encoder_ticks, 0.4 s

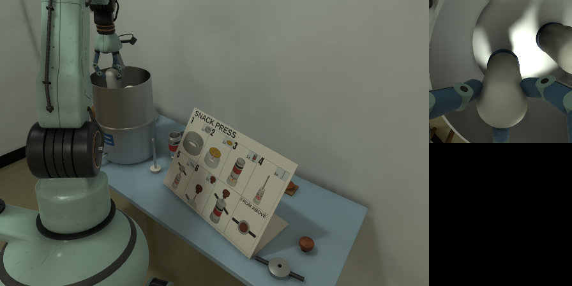R joints -21 20 86 -2 64 -169, 483 194 322, 3 4 -100, -98 -18 -3, 41, tips 0 -27 145, 26 15 146, -25 15 146. Torso joints 245. Base. Camera -447 -391 727, 81 16 -56, 22 -97 4
1805,2270,3025,2026,2773,129,41,0,-27,145,26,15,146,-25,15,146,245,0,0,2048

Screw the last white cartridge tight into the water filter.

1807,2277,3038,2027,2751,128,27,0,-2,133,-9,-5,123,9,-3,125,245,0,0,2048
